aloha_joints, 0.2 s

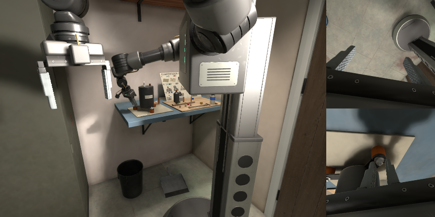R joints 78 -11 96 85 66 12 -31, 455 -519 55, -30 -34 -89, 74 -67 0, 22. L joints 135 44 -126 133 -67 22 -53, 401 300 283, 0 0 -100, -73 -69 0, 110. Torso joints 796. Base. Camera 206 650 356, 2 -96 -28, -100 -1 -3
[2.362, 0.764, -2.192, 2.323, -1.172, 0.378, -0.926, 1.00, 1.360, -0.200, 1.681, 1.478, 1.158, 0.216, -0.539, 0.20, 0.796, 0.000, 0.000, 0.000]

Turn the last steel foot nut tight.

[2.362, 0.764, -2.192, 2.323, -1.171, 0.377, -0.926, 1.00, 1.349, -0.217, 1.664, 1.505, 1.149, 0.186, -0.594, 0.00, 0.796, 0.000, 0.000, 0.000]
